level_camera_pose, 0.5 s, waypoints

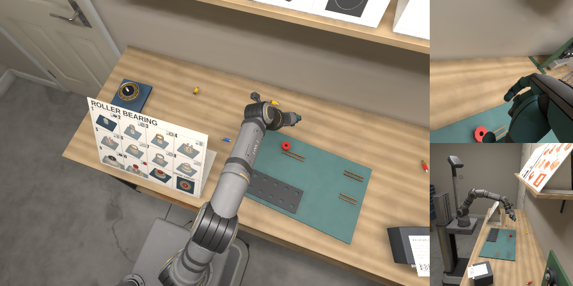R 182 818 385, -2 98 18, 99 0 12, 34, tips 13 8 92, 13 71 94, 5 36 62. Base. Camera 1871, -5 93 36, 100 5 0
R545705346498598518599500512034t500500500i500500500m500500500 B500500500

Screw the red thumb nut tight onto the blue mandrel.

R556730338498598518599500512034m500500499
